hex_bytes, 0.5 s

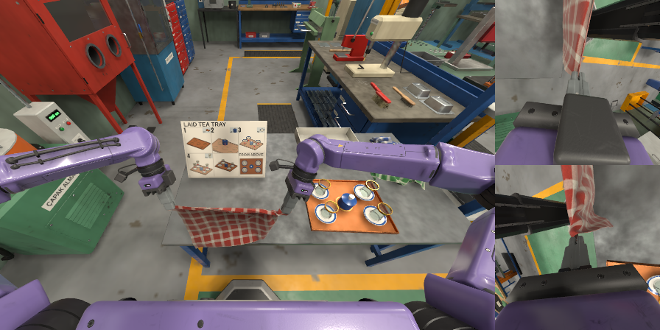R 127 505 238, -26 88 -39, 0 40 91, 2. L -248 489 243, 18 90 -40, 0 -41 -91, 2. Base. Head 0 50. Camera 1542, 0 77 64, 100 0 0

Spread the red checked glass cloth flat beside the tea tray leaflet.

7C9C118DB79F8147DDFB67E03BB8E3936806832FFA800800800800800
